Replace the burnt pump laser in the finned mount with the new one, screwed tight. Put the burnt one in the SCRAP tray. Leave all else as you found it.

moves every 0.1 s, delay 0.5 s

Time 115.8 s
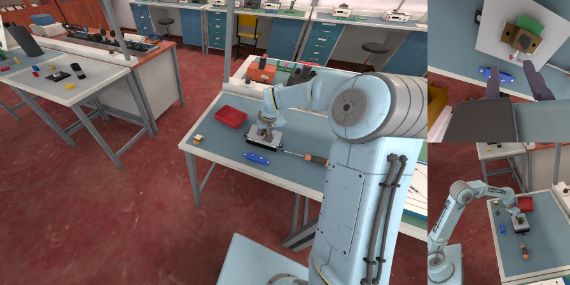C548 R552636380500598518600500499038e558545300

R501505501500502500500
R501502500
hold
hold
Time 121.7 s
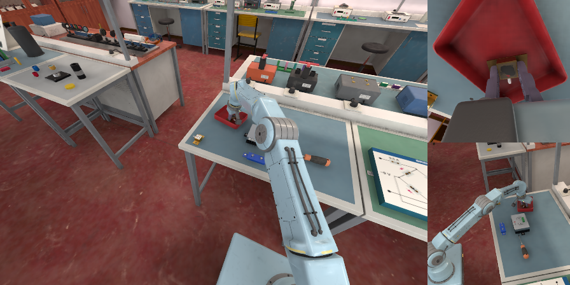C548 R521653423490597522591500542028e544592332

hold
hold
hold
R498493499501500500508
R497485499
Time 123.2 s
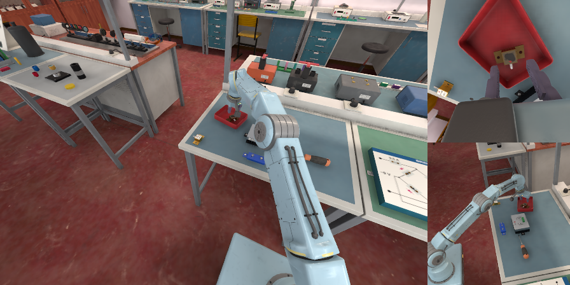C549 R518640420494597522597500524043e539585329

R476501479495547502500
R474500478495548503500
R474501478496547504500
R474500478497547505500
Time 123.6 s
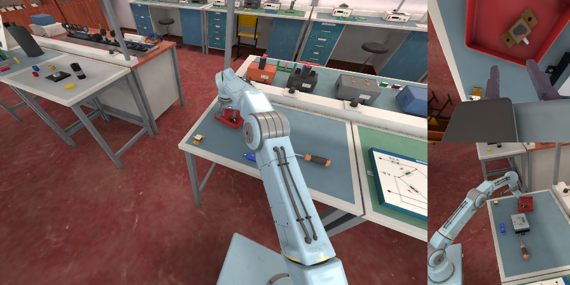C548 R510640413505599516595501469043e528582325

R475500479498546505500
R476500480499545504500
R479500483500539504500
R482501487500532503500
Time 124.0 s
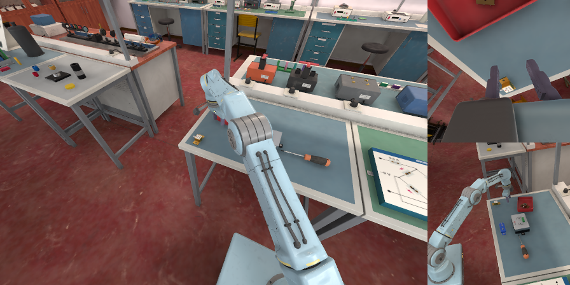C549 R499640403509599505551500414043e519582322

R487503491500523502500e495494493
R491507493500516502500
R496508496500508501500
R498509499500503500500
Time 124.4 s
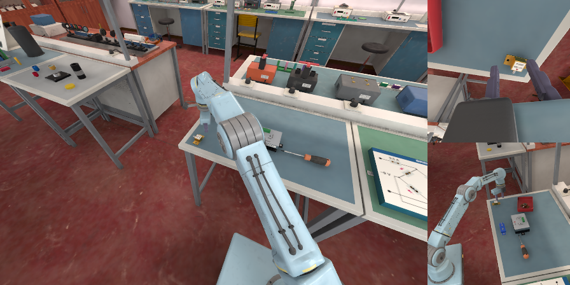C548 R488640394503600500485500401043e513577317

R500506500
R501503500
R500500500
hold
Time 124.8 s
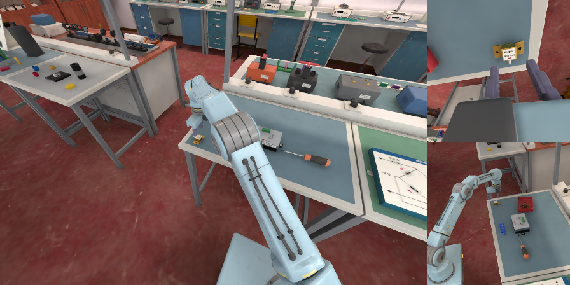C548 R483643390500600500454500411043e511576315

hold
hold
hold
R500509501
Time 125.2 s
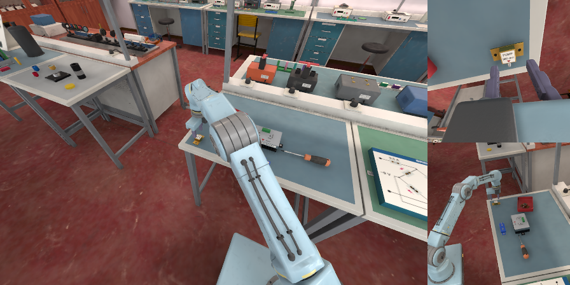C548 R483644390500600500454500411043e510576315

R500519501
R500523501
R499519500
R499513498
R499507497
R499502498
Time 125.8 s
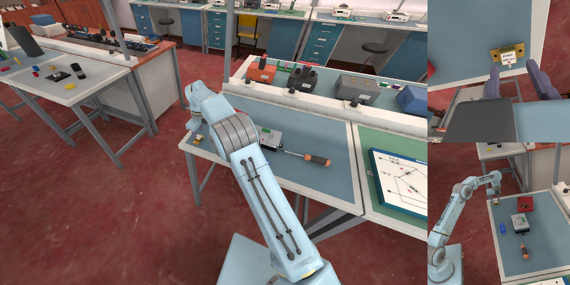C549 R483648390500600500454500411043e510578316

hold
hold
hold
R500500500500500500481
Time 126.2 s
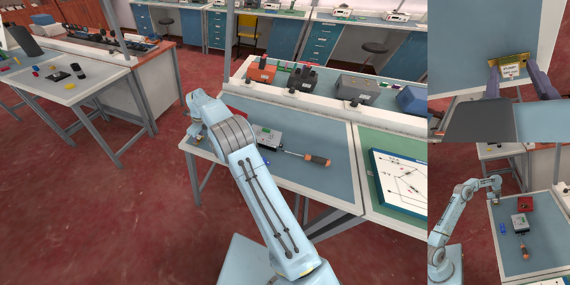C548 R483654390500600500454500411043e509579316

hold
hold
hold
R500500500500500500492
hold
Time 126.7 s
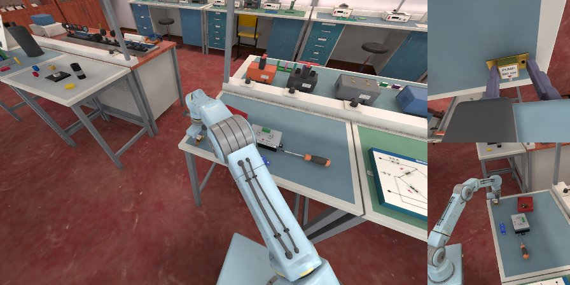C548 R482654390500600500454500411043e509579316

hold
R500500500500500500504
hold
hold
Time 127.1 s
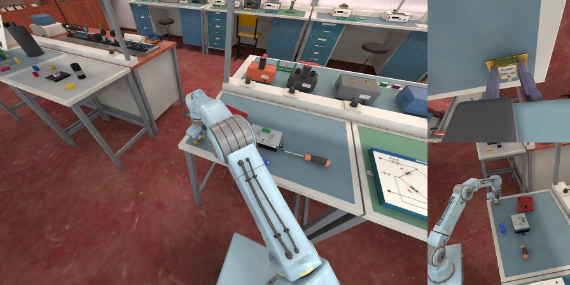C548 R482654390500600500454500411028e509579316

hold
hold
R500488500
R500474500
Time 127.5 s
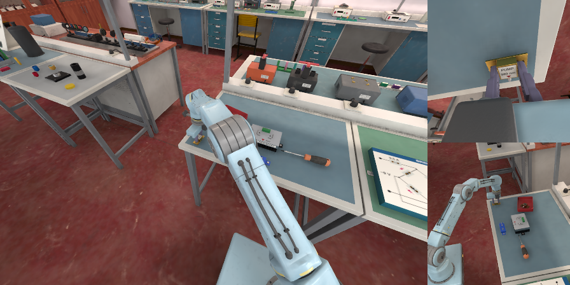C548 R482654390500600500454500411028e509579316

R502464500501499500500
R505461500500497500500
R516470500500491500500
R528481500500483500500
R542492500500474500500
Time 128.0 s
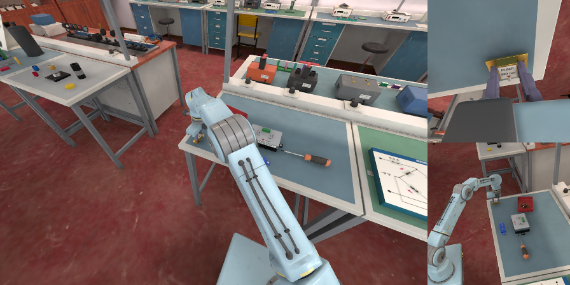C548 R482647390500600500454500411028e510577315

R551497500500467500500
R558500500501464500500
R558500499501463500500
R557500497500463499500
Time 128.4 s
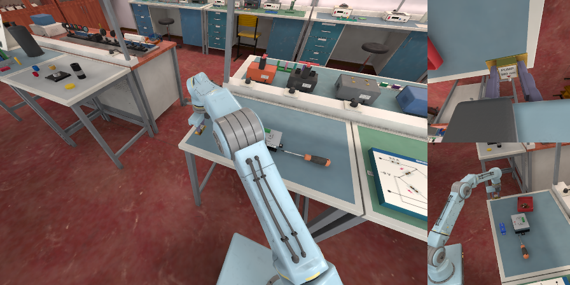C548 R491636390500600500472500404028e515570313

R559500497500463499500
R558500497500463500500
R558500496500464500500
R554499496501466499500
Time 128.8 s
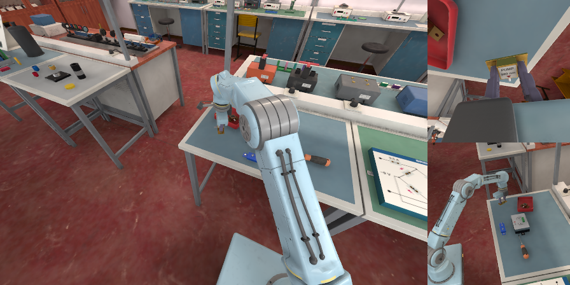C548 R513636389499600501519501402028e530561313

R546500496501471499500
R535503497500478500500
R525506498500485500500
R513509499500491499500
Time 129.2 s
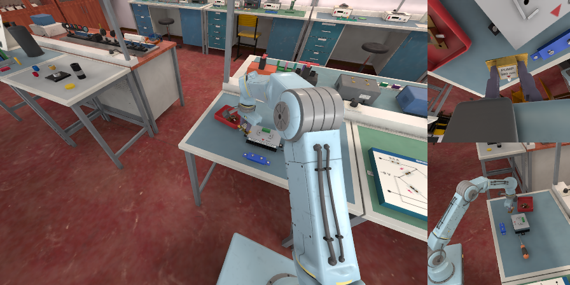C549 R539636388500600500569500428028e548556312

R505510500
hold
R500502500
hold
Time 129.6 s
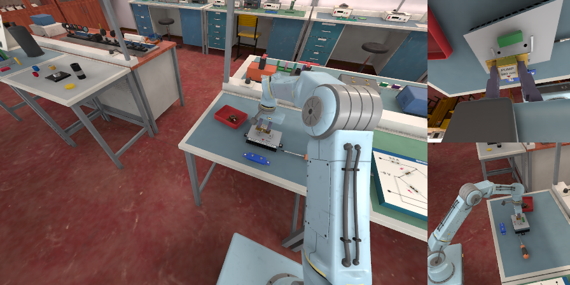C548 R555637387499600500590500456028e558555311

hold
hold
hold
hold
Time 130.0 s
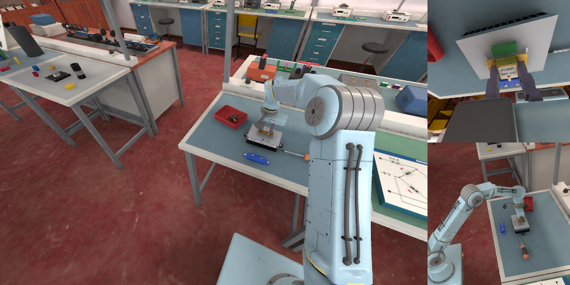C548 R557640387500600500591500458028e559556312

R501503500499500498500
R501506500498500496500
R501507501
R501506502499500498500
R501505501500500499500
R500504501
R500502501
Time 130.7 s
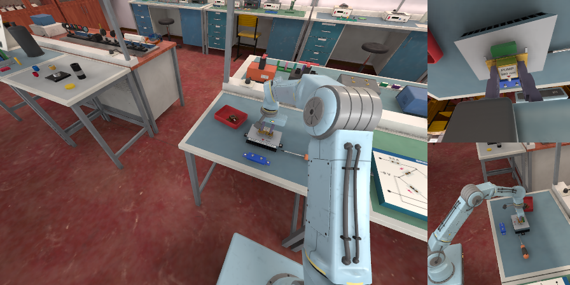C549 R557641387503600498591496458028e558557312

R499501502
R499501502501500503500
R500501501503500505500
hold
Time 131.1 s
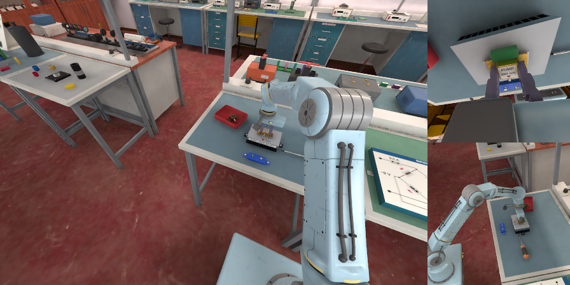C548 R557643387505600498591495458028e557558314

R501501500501500501500
hold
hold
R500500500500500500500
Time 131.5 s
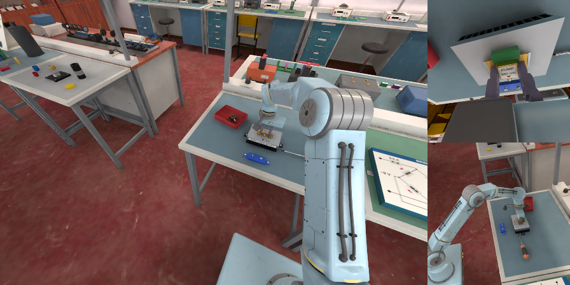C548 R557644387501600499591499458028e559558313

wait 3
R500500500500500500510
R500500500500500500507
hold
hold
R500498500
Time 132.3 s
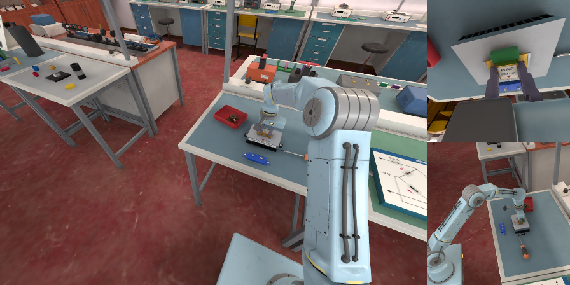C548 R557644387500600500591500458028e559557313

R498493501
R498489501501500501500
R499488500
R500491499500500500500
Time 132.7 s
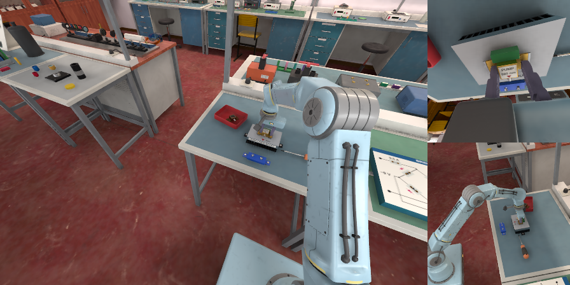C548 R557644387500600500591500458035e559557313

R499496500
hold
hold
R499496498500497500481
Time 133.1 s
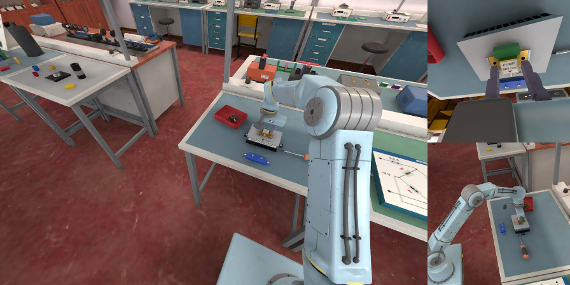C548 R556640387499600501591501458035e559556312

R498492495500493500500
R495494489500483500500
R490498482500472500500
R487500475500462500500
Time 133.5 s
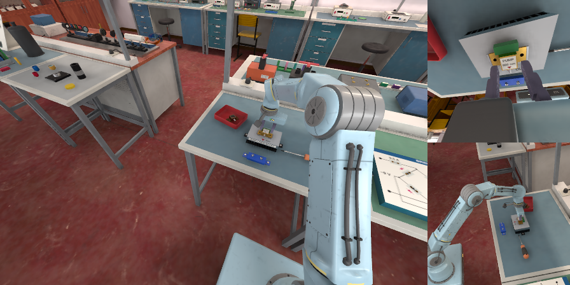C548 R556638387500600500591500458035e559556311

R485499470501455499500
R483500468501451499500
R483500468500451500500
R485500470500454500500
